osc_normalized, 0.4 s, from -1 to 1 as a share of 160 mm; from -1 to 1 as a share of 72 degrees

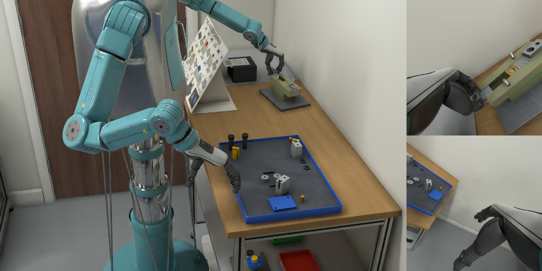R 287 -482 1093, 0 0 -100, 100 0 0, 96, tips 15 -12 123, 21 106 124, 4 106 125. L 443 569 938, 0 0 -100, -87 -49 0, 14, tips 16 -33 124, 24 -61 125, 6 -62 126. Base. Camera 400 -1545 1888, -11 85 -52, 99 12 -1

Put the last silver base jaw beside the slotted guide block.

[0.000, 0.000, 0.000, 0.000, 0.000, 0.000, -1.00, 0.000, 0.000, 0.000, 0.000, 0.000, 0.000, 0.000, 0.000, 0.000, 0.001, 0.000, -0.002, 0.000, 0.000, 0.000, 0.64, -0.007, 0.094, 0.028, 0.008, -0.063, 0.017, 0.002, -0.057, 0.022, 0.000, 0.000, 0.000]
